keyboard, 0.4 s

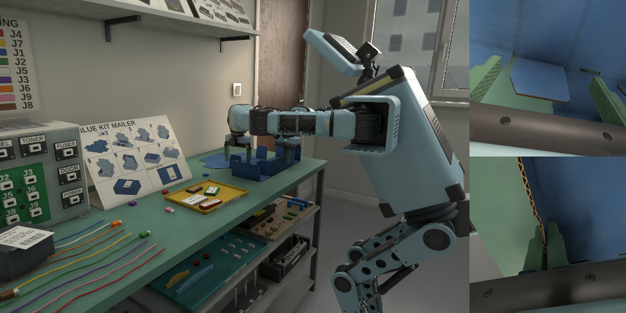R 246 399 1420, -2 100 1, -81 -2 58, 3. L 15 394 1409, 1 100 2, 81 0 -58, 110. Base. Camera 441, 0 26 97, 100 0 0

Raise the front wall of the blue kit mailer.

R> x3 L> a2 s3
